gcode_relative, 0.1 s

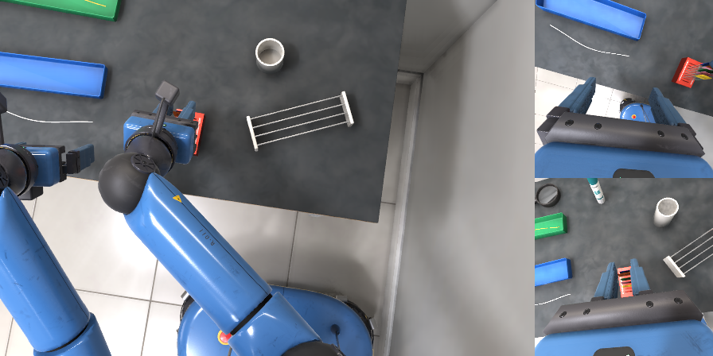R 573 242 959, 61 -3 -79, -4 -100 1, 25. L 472 416 981, 30 4 -95, 12 -99 0, 94. Camera 406 75 1749, 10 1 -100, 15 -99 0

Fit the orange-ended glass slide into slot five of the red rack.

T1 G91 G1 X-0.4 Y-0.5 Z-1.5 A0.0 B0.0 C0.0 S20.7
